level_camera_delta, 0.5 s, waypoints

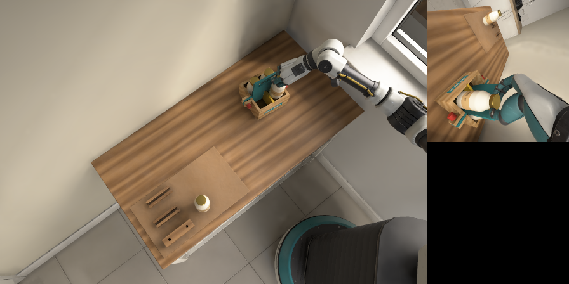R 239 1164 640, -27 88 40, -82 1 -58, 29, tips 15 24 124, 25 68 125, 6 67 125, -10 42 56, -22 42 51. Base. Camera 2170, -2 95 31, 100 2 0

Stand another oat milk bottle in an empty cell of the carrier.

R500561500500500500485t502528491i497484495m499487495r500499501l500500500 B500500500
